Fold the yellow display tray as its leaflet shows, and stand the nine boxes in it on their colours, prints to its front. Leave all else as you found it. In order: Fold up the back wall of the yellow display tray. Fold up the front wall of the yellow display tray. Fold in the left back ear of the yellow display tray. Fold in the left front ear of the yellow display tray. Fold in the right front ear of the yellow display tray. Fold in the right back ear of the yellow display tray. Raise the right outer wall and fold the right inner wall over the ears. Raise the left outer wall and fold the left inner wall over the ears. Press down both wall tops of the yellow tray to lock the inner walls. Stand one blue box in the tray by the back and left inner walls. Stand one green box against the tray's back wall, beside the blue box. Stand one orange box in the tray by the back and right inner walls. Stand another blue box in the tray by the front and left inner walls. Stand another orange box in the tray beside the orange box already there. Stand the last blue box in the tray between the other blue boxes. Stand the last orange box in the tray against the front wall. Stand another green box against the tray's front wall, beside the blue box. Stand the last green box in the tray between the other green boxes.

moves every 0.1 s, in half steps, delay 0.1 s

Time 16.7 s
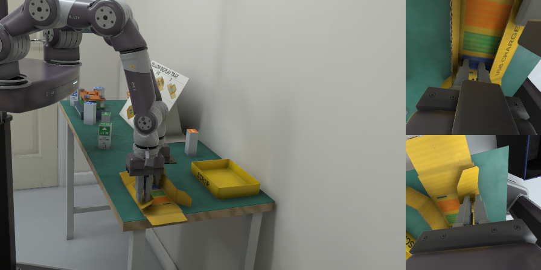C517 R470629515501600500408501461011e444508518 L472633544501600500407501462021e440521572

hold
hold
hold
hold
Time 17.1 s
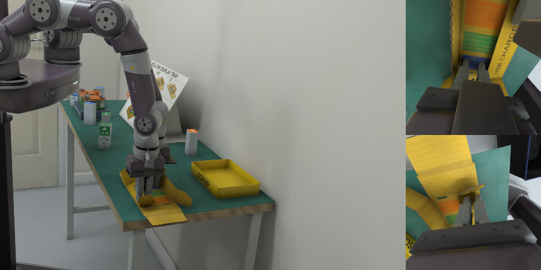C517 R471630515501600500408501461012e444509518 L472633544501600500407501462021e440521572

hold
hold
hold
R503518501
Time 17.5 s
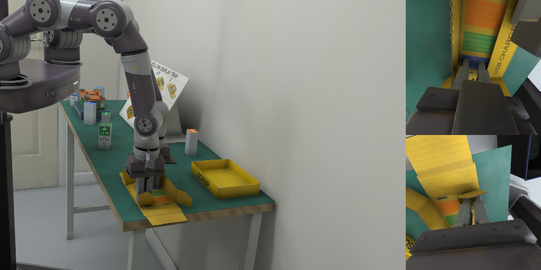C517 R471630515501600500408501461012e444509519 L472633544501600500407501462021e440521572

hold
hold
hold
hold
